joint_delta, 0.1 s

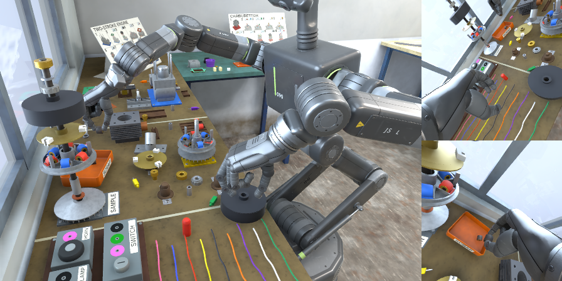R joints 120 9 -112 57 -102 70 -107, 722 -85 149, 5 -2 -100, 93 -36 5, 5, tips 15 32 124, 16 59 125, 7 45 63, -10 42 56, -22 41 51. L joints 135 75 -109 97 111 -67 -19, 507 368 175, 0 0 -100, -77 64 0, 34, tips 15 -22 125, 24 -71 126, 6 -71 125, -10 -41 66, -21 -39 60. Torso joints 164. Base. Camera 779 758 555, -39 -78 -50, -90 44 1

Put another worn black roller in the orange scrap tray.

R441489516394504402350495t502511497i501490497m500500500r500500500l500500500 L500500500500500500500499t500500500i500501500m500500500r500500499l500500500
